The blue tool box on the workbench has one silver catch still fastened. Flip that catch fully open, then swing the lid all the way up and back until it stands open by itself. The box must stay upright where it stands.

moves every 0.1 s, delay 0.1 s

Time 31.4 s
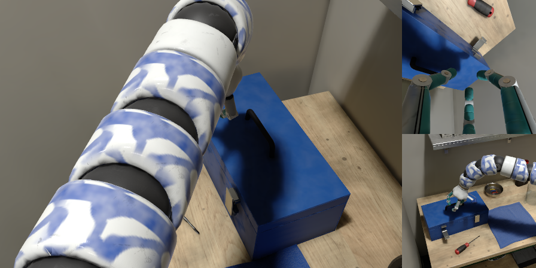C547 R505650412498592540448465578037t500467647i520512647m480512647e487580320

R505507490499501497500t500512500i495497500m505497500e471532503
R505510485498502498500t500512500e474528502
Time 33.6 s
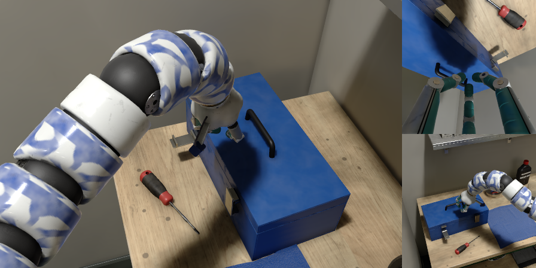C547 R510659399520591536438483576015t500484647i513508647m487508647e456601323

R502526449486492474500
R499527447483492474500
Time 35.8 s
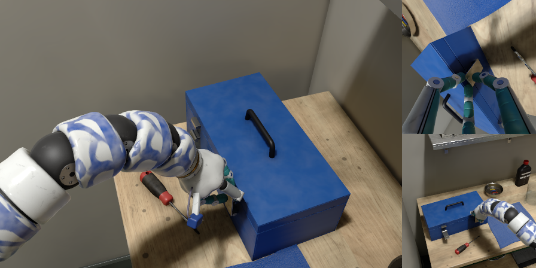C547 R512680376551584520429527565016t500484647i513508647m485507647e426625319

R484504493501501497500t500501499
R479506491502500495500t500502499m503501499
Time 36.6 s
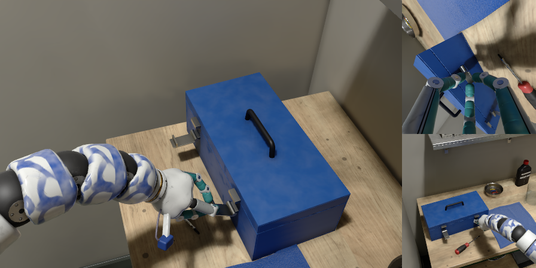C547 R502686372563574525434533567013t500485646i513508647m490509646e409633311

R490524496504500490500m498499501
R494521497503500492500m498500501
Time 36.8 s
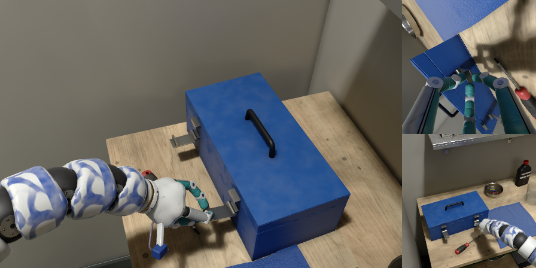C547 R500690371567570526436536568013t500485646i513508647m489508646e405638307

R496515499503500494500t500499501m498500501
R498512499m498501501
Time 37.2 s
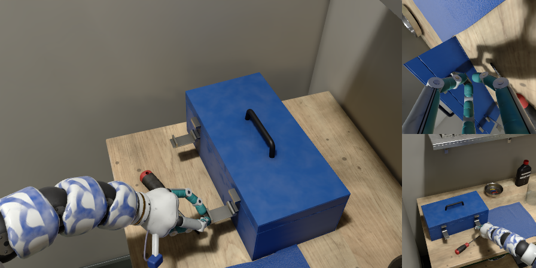C547 R498694371571564528439538569014t500486646i513508647m487506646e403645303

R494485498502500494500m500502500
R497471499503500492500
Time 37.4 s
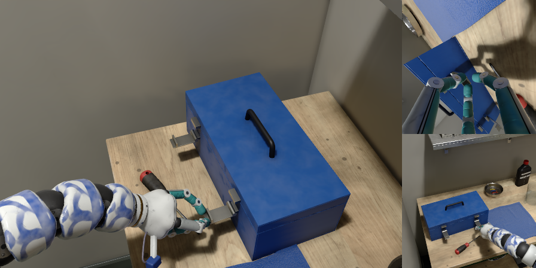C547 R497694370572563528439539569015t500485647i513508647m486507647e402646302

R504460502504500490500m501501500
R510459504504501491500
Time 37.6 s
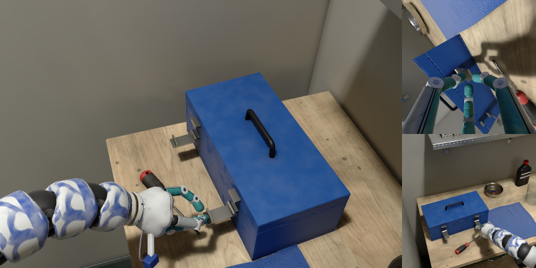C547 R497690370575560529441540570015t500484647i513508647m486508646e400646301

R511467505503500493500
R511477505e503493506
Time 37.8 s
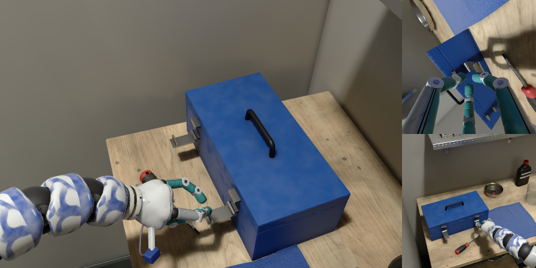C547 R499683371578555530443541571015t500484647i513508647m487508647e399645301

hold
hold
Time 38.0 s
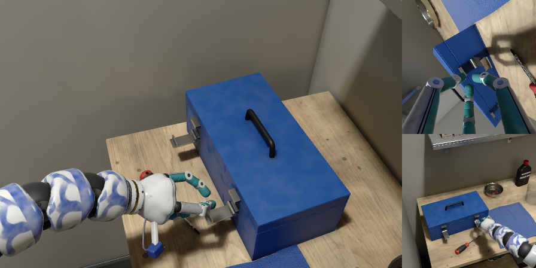C547 R501680371579553531444542571015t500484647i513508647m487508647e399644301

R501497501
hold
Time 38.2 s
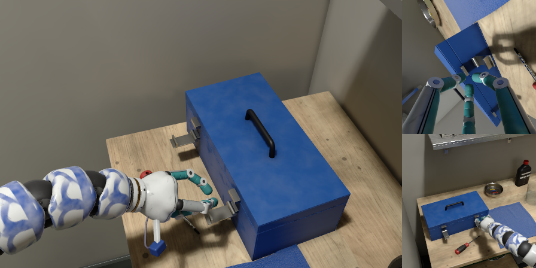C547 R501679372579553531444542571015t500484647i513508647m487508647e399644302

hold
hold
R506499502t500494500i505503500m495502500
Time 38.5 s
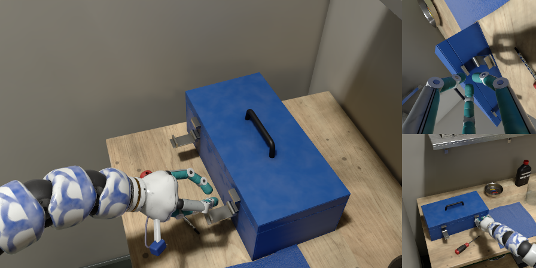C547 R501679372579553531444542571015t500484647i513508647m487508647e399643302

R514498506500501500500t500482500i515509500m485508500
R525498510t500477500i521512500m478512500
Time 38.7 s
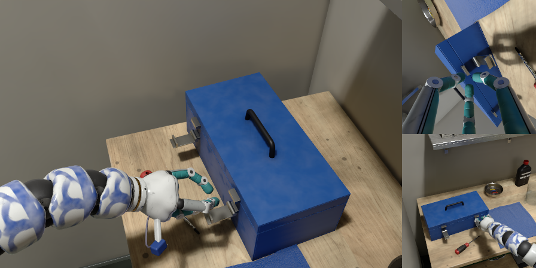C547 R502678372579553531444542571020t500481647i516509647m485509647e400643302

R533499513t500481500m482510500
R536500514
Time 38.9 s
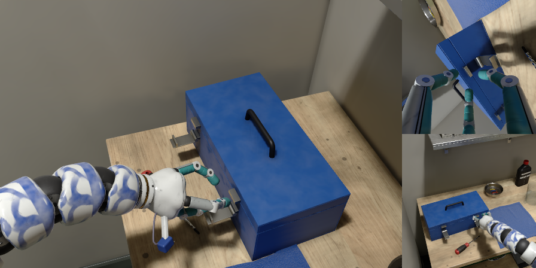C547 R506678374579553530444542572051t500465647i528517647m471517647e403644304

R535500513
R527501510i502501500
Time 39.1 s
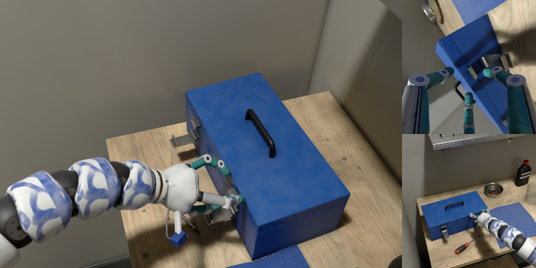C547 R512678376579553530445542572064t500459647i534520647m465520647e408644306

R519500507
R511497505
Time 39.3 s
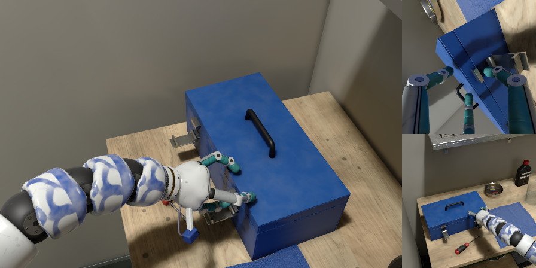C547 R516679377579553530445542572066t500459647i535520647m465520647e413644308

R505492503
R501485501501499498500
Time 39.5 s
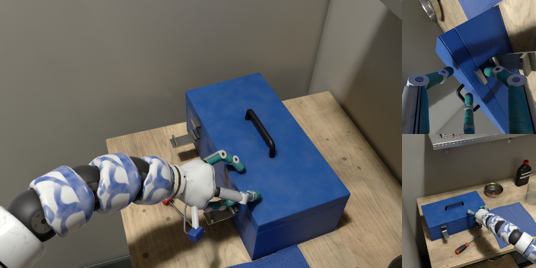C547 R518678378579553530444542572066t500459647i535520647m464520647e416644309

R500478500501500496500
R500469500502500494500
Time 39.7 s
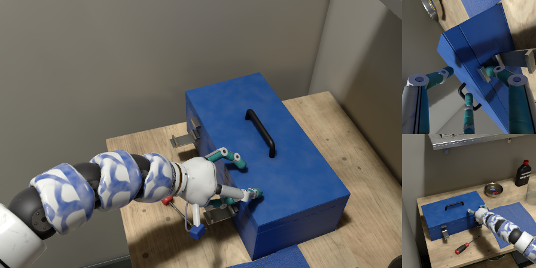C547 R519676378580552531445542572069t500459647i539523647m464520647e416643309

R501460501503500492500i496497499
R505452502504500490500i494496499e493490503
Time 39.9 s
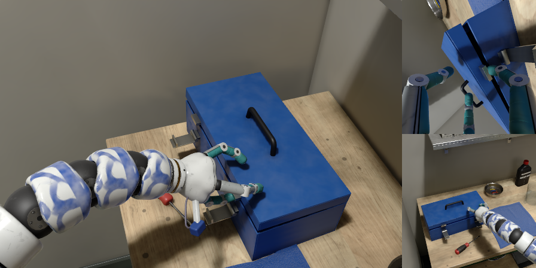C547 R519672378581550531446543572070t500459647i540523647m464520647e415643309

R509447503504500489500i493496499
R515446505504500488500i492495499
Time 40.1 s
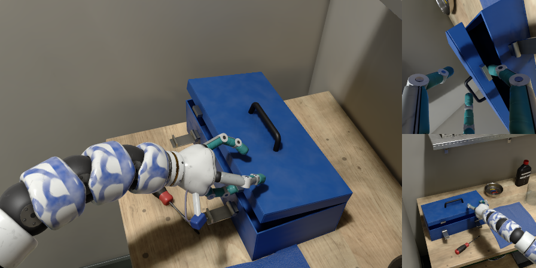C547 R520662379584543533449545573069t500459647i540523647m464520647e414640310

R519449507504500488500i491495499
R523454509504500489500
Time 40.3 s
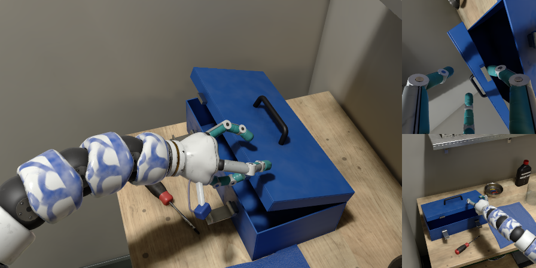C547 R522656380586539533451546574069t500459647i539523647m464520647e414639310

R526460511504500490500i492495499
R530467512503500492500
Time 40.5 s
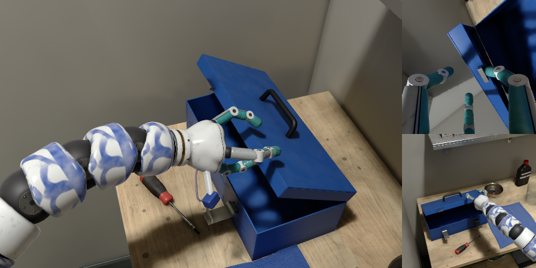C547 R526648381588533534453547575066t500459647i536521647m464520647e416638312

R533474513503500493500i495497499
R536478514
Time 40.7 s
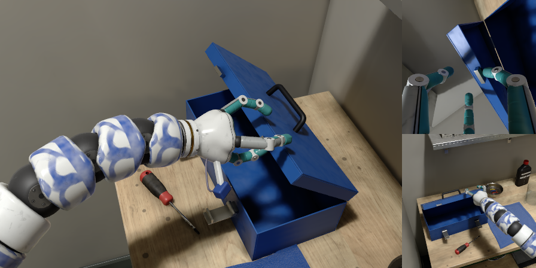C547 R530643383589529534455548576063t500459647i532519646m464520647e420638313

R537481514i499499500
R531486511
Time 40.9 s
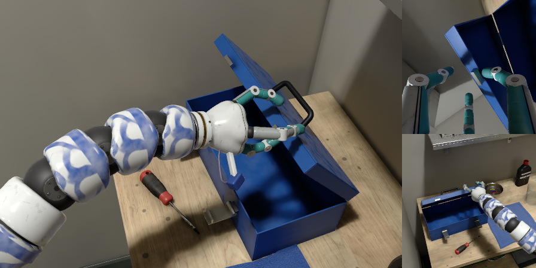C547 R536640385590527534457548576063t500459647i532518646m464520647e425637315

R523491508i500501500
R512495505i501501500
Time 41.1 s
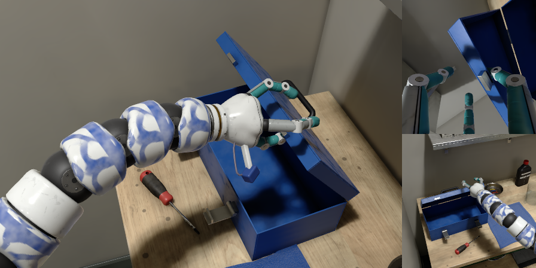C547 R541638387590526534457548576064t500459647i533519646m464520647e431636317

R506496503
Ri501501501
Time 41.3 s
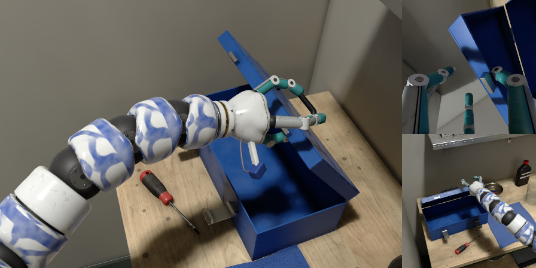C547 R543637388590526534457548576064t500459647i533519646m464520647e434635318

Ri501501501
Ri501501501
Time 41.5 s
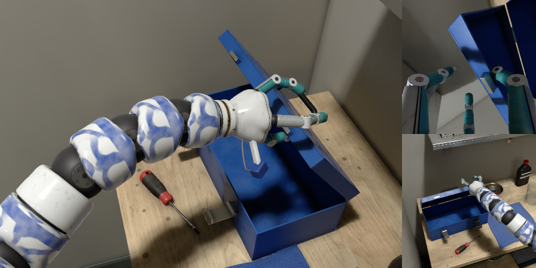C547 R544637388590526535457548576065t500459647i534520646m464520647e434635318

hold
Rt500506500m505497500
R504498502500500499500t500513500m511494500
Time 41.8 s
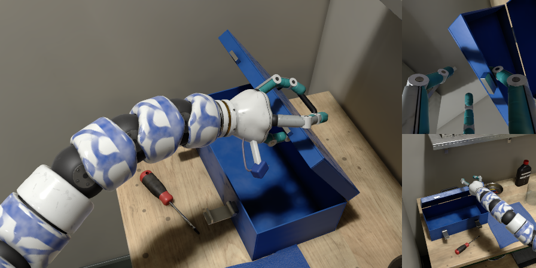C547 R544637388590526535457548576066t500459647i535520647m464520647e434635318

R510496504t500513500m511494500
R519494507t500513500m511494500
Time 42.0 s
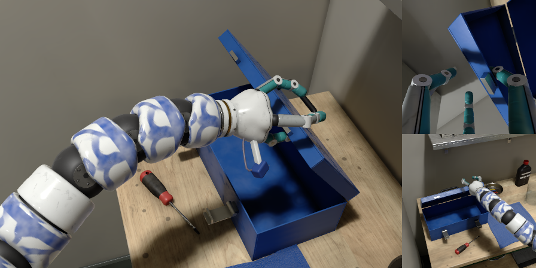C547 R544637388590526535457548576055t500467647i535520647m471517647e435635318

R526493510501500499500t500513500m511494500
R532493512501500498500t500511500m511494500
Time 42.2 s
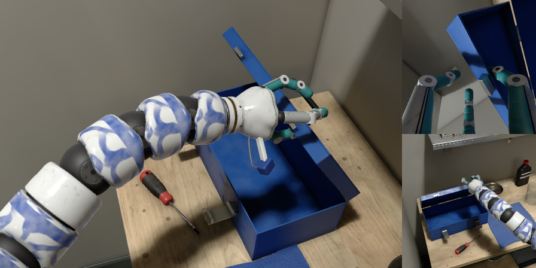C547 R547636389590526535457548576046t500475647i535520647m477514647e437634319

R536493514t500501498i495497499m502499498
R539494515501500497500t500499498i492495498m502498497
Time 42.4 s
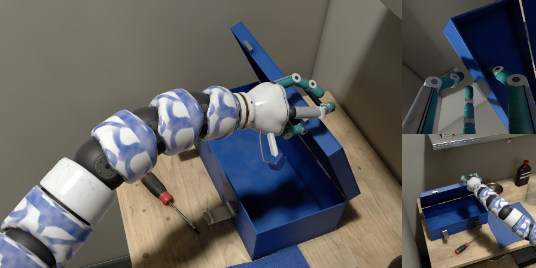C547 R552635391591524534458548577036t500482647i535520647m483510647e442633320

R540496516
R539499515501499498500m501499499
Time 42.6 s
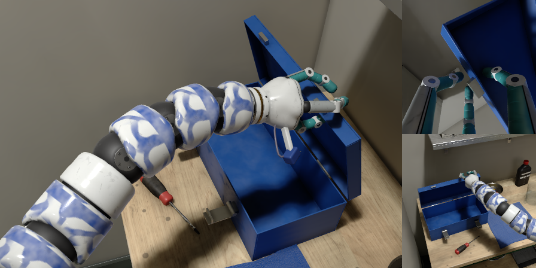C547 R559634394591523534459549577034t500480645i531518646m483510645e449632321

R536501515t500504499i494497499m504498499
R532501511500499499500i495497499
